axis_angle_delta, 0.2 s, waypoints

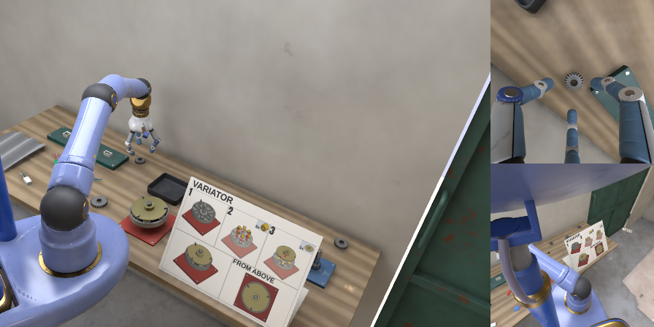R 486 441 70, 0 -1 -100, -70 71 -1, 66, tips 0 -41 146, 35 20 147, -36 20 147. Base. Camera -185 -911 1130, 54 60 -59, 80 -59 12

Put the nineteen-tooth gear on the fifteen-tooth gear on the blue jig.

position: -0.2 0.4 -2.0; rotation: 0.90 0.40 0.18 0.4; gripper: 6.6; thumb: 0.0 0.0 0.0; index: 0.0 0.0 0.0; middle: 0.0 0.0 0.0
base: 0.0 0.0 0.0
